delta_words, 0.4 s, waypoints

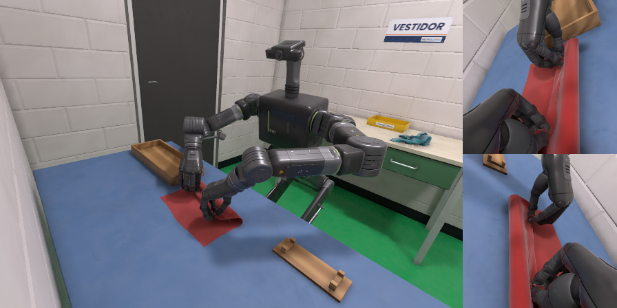R -93 440 675, 1 100 0, 8 0 -100, 0, tips 13 39 123, 20 51 126, 4 54 125, -14 57 123, -30 58 111. L -12 438 545, 0 100 0, 94 0 -33, 0, tips 14 -41 123, 22 -53 126, 4 -55 126, -13 -57 123, -30 -58 111. Base. Camera 1266, 3 41 91, 100 -7 0

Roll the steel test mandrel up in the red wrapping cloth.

R left 10 up 38 near 3 tipaway 0 open 66t502466500i501533500m500531500r502528499l502528498 L left 6 up 36 near 2 ccw 1 tipleft 1 open 61t502532501i499468499m501470499r501473498l503471498 B500500500
